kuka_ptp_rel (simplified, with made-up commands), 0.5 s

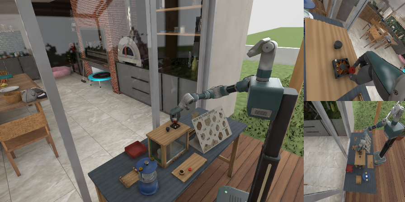R joints 58 23 -69 91 37 -67 39, 605 39 1026, 2 -1 -100, 91 42 1, 9, tips 15 30 125, 15 63 125, 6 45 69, -10 42 62, -22 40 56. Torso joints 859. Base. Camera 177 1203 1803, 43 -79 -43, -89 -46 -5

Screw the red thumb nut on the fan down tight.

GRIP(15.3)
SET_thumb({thumb_x -12.3, thumb_y -14.6, thumb_z 3.0})
SET_index({index_x 6.4, index_y 12.9, index_z 2.8})
